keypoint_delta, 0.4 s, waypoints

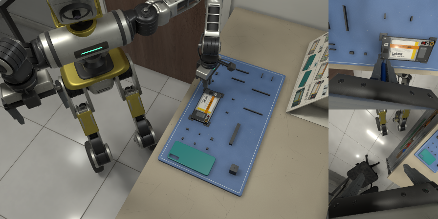R -347 677 450, 0 100 0, 92 0 40, 110. L 131 997 778, 0 100 0, -58 0 -82, 12. Base. Camera 1059, -3 83 55, 100 4 0

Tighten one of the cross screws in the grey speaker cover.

R500500500 L501502500489500526507500474 B500500499
